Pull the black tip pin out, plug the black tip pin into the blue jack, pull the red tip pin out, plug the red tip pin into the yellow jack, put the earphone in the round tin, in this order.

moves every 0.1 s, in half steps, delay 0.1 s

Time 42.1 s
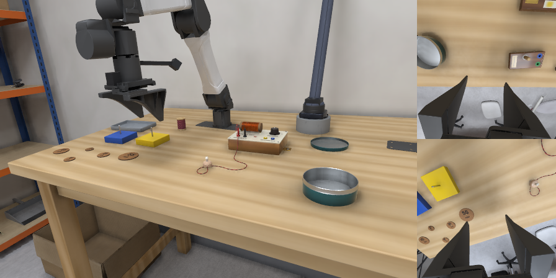C518 R461540409502600501583499445075 L583542325501600502583501444075

hold
R504500500500496500500
R512500499498490500492
R524498501498480502500
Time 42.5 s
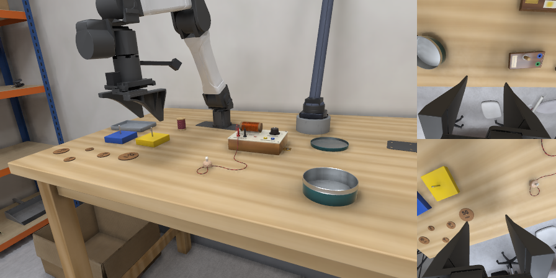C518 R461540408502600501584499446075 L583542325501600502583501444075

R534494502498472502492
R541492503498466502500
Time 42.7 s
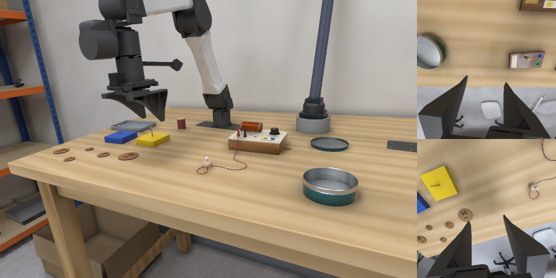C518 R463540409502600501587499451067 L583542325501600502583501444075

R543494505498464502494
R547494507500462502500
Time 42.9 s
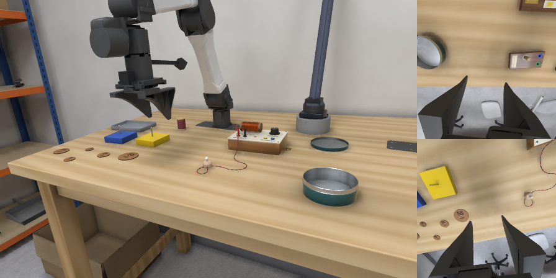C518 R467540409501600501592499461060 L583542325501600502583501444075

R549494506500460500500
R549494504498460500500
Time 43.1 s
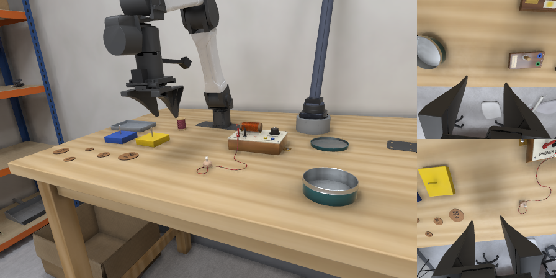C518 R472539409501600501596500473054 L583542325501600502583501444075

R549494504498460502488
R549496504498460502500
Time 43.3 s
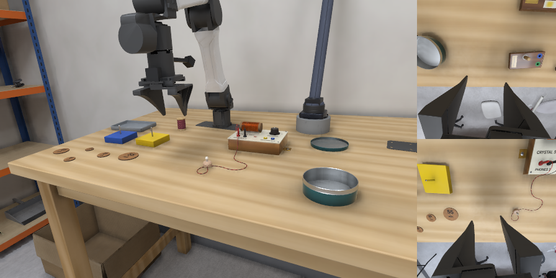C518 R477539410501600501599499486054 L583542325501600502583501444075

R549498504498460502500
R547498505498462502500
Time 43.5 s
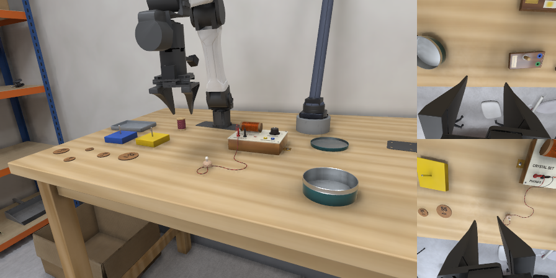C518 R482538410501600501600499500042 L583542325501600502583501444075

R547500505500462502490
R547500505500460500500
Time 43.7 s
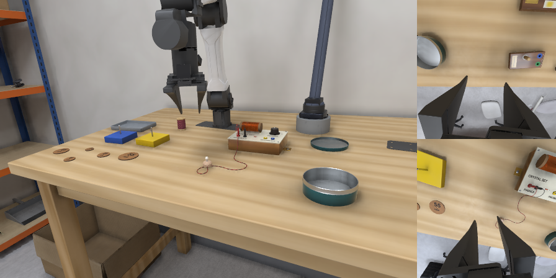C518 R485539410500600501599500510042 L583542325501600502583501444075

R549502506498460500500
R549502506498460502500
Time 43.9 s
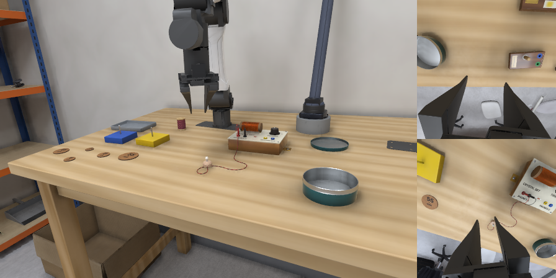C518 R491539411500600501596499527032 L583542325501600502583501444075

R549502506498460502491
R549502504498462500500
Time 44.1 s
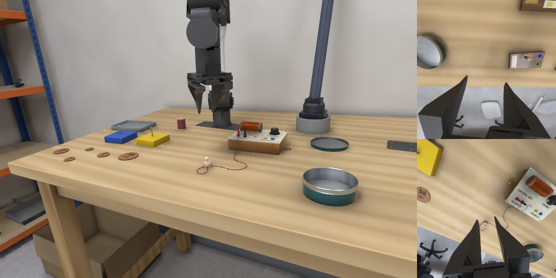C518 R496539411500600501592500540032 L583542325501600502583501444075

R549504504498462500500
R549506504498460502500
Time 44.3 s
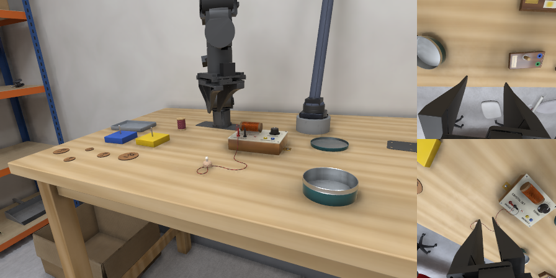C518 R501539412500600500586500552023 L583542325501600502583501444075

R551508506498460502490
R551510506498462500500
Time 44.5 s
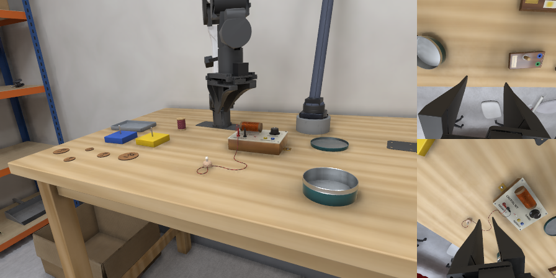C518 R506540412500600500578500563023 L583542325501600502583501444075

R551514504498462500500
R547514505500464502500
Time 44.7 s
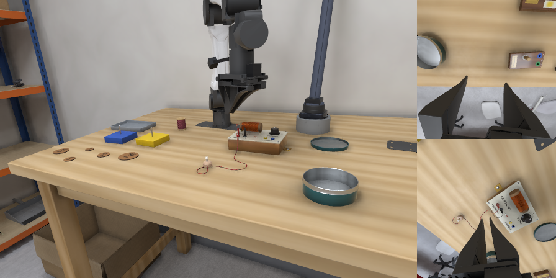C518 R512541413500600500569500572013 L583542325501600502583501444075

R541514505500468502500
R533512504500474500500
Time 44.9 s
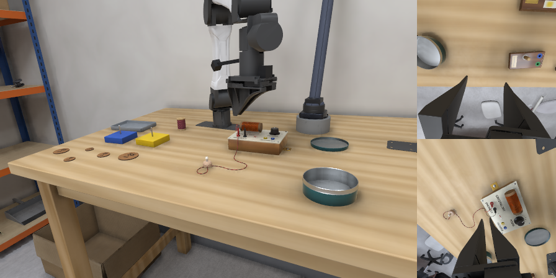C518 R516542413500600499559500581013 L583542325501600502583501444075

R523512503500480500500
R512508501498488500500
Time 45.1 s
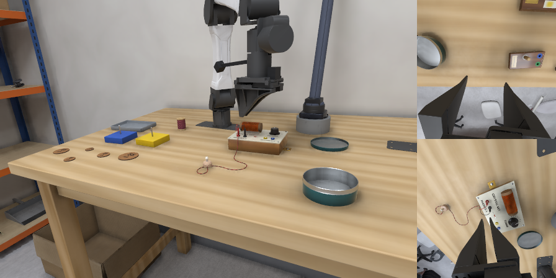C518 R520544414500600500551500586013 L583542325501600502583501444075

R508506501498492502500
hold
